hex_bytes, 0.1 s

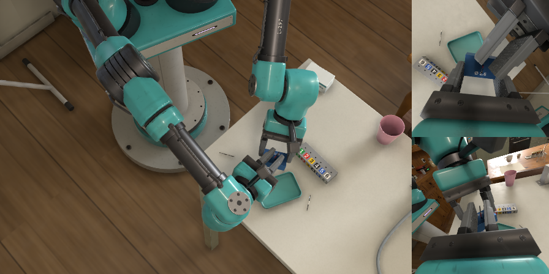R 132 1186 503, 66 12 74, 74 7 -67, 16. L 141 1219 534, -21 87 -45, -97 -12 21, 60. Camera 1350, -2 90 43, 100 3 0

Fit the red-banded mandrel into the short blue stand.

8017FD80880F7F3805D46800800800800800800787
